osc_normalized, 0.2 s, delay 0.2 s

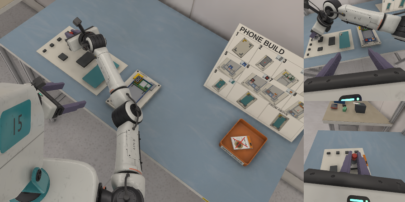R 777 63 77, 62 56 -55, 67 -74 0, 18. L 429 -14 152, 59 -45 -67, -61 -79 0, 100. Base. Camera -98 -254 1061, 50 -4 -86, 4 -100 8

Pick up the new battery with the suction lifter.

[-0.150, -0.165, 0.002, 0.000, 0.000, 0.000, 1.00, 0.000, 0.000, 0.000, 0.000, 0.000, 0.000, -0.57, 0.000, 0.000, 0.000]
